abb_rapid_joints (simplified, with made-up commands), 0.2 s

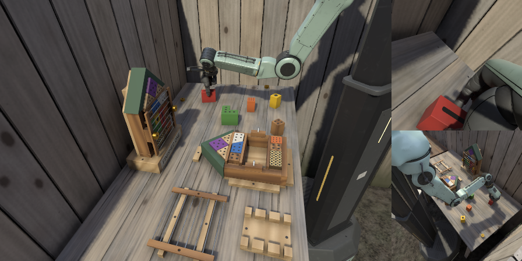R joints -50 18 83 -36 -92 73, 525 346 63, 0 0 -100, 89 -46 0, 18, tips 20 30 148, 21 81 150, 8 53 81, -13 49 73. Torso joints 761. Base. Camera -517 806 637, 76 -26 -59, -39 -92 -10
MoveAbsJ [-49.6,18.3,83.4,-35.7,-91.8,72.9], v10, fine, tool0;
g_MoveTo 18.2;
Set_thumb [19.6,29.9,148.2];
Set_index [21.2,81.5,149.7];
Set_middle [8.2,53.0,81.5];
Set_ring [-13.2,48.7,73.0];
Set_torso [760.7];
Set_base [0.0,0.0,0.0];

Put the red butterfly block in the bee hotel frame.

MoveAbsJ [-49.6,18.3,83.6,-35.7,-91.9,72.8], v10, fine, tool0;
g_MoveTo 3.6;
Set_thumb [21.8,53.5,141.4];
Set_index [24.1,57.9,142.2];
Set_middle [8.2,53.0,78.6];
Set_ring [-13.2,49.2,70.9];
